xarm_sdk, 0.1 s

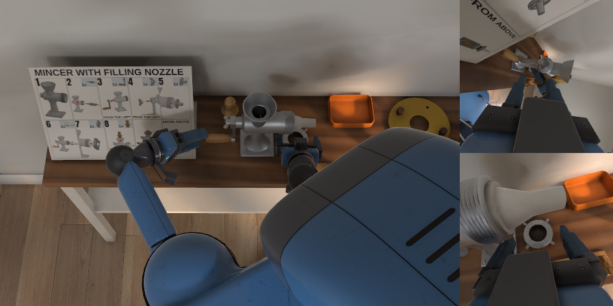R 517 -136 62, 73 -21 -65, -28 -96 0, 94. L 532 144 169, 28 -86 -42, -1 -44 90, 45. Base. Camera -56 197 1424, 39 -9 -92, -21 -98 1
right.set_servo_cartesian([516.5, -136.3, 62.4, 179.8, -49.8, -15.8])
right.set_gripper_position(848)
left.set_servo_cartesian([532.3, 143.5, 169.5, 114.8, -7.7, 14.5])
left.set_gripper_position(405)
base.move(0.0, 0.0, 0.0)

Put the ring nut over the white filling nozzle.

right.set_servo_cartesian([518.5, -137.2, 57.6, 179.9, -49.7, -15.9])
left.set_servo_cartesian([532.3, 143.6, 169.5, 114.8, -7.7, 14.5])
base.move(0.0, 0.1, 0.0)
